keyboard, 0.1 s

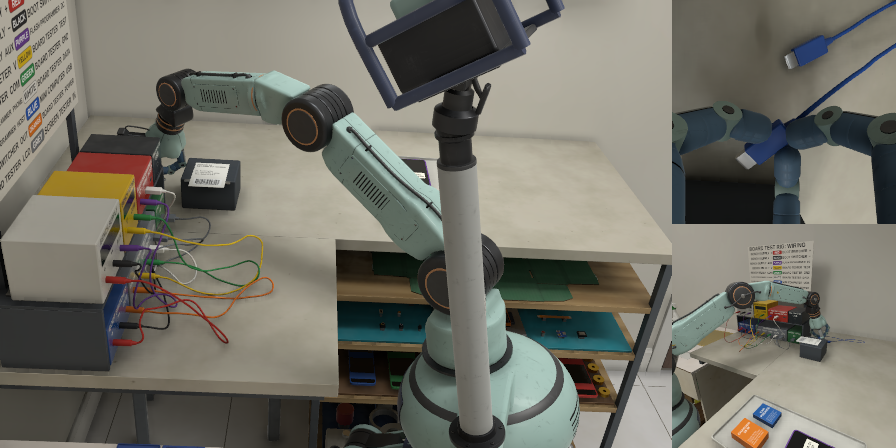R -366 783 1515, -33 91 25, 18 -20 96, 12, tips 0 -18 132, 9 5 131, -11 9 132. Base. Camera 1683, 3 51 86, 100 -6 0

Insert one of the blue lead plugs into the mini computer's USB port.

> d1 r11 x12
